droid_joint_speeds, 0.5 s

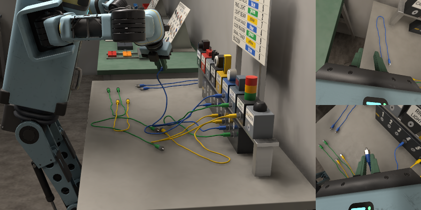R joints 117 46 -106 128 -103 47 26, 412 -75 196, 28 49 -82, 88 -47 2, 13. L joints 114 102 -101 141 -116 64 45, 365 416 195, 57 1 -82, 2 -100 0, 33. Torso joints 487. Base. Camera 247 -1784 649, 8 94 -33, 100 -9 0

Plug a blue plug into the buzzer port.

[0.32, 0.76, 0.07, 0.18, 0.24, 0.37, 0.06, 1.00, 0.00, 0.00, 0.00, 0.00, 0.00, 0.00, 0.00, 0.70, -0.001, 0.000, 0.000, 0.000]
